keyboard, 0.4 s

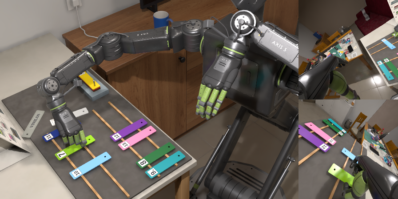R -320 1065 1022, 0 100 2, 61 1 -80, 30, tips 16 16 107, 16 78 108, 6 44 74, -10 40 66, -21 39 60. L 132 754 856, 0 100 0, 67 0 74, 96, tips 15 12 123, 21 -106 124, 4 -106 125, -13 -107 122, -28 -104 102. Base. Camera 1945, -4 65 76, 100 6 0

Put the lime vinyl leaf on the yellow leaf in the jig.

R> f25 s2 x1
